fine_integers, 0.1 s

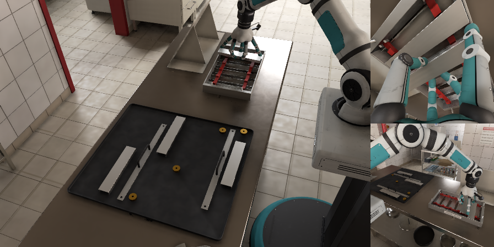R 538 -465 69, 6 1 -100, -1 100 1, 39, tips 0 -29 146, 95 -31 143, 16 22 146, -16 22 146, -96 -32 142. Base. Camera 278 907 933, 27 -67 -69, -94 -34 -4
53843,-46466,6905,-78,30772,98,3930,0,-2902,14611,9541,-3128,14269,1602,2176,14572,-1608,2159,14588,-9608,-3168,14226,0,0,0

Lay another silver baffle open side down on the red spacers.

53853,-46223,6967,-73,30770,95,2422,0,-1647,14055,9492,-3076,14305,1688,1185,14271,-1689,1070,14197,-9578,-3121,14253,-6,-14,2
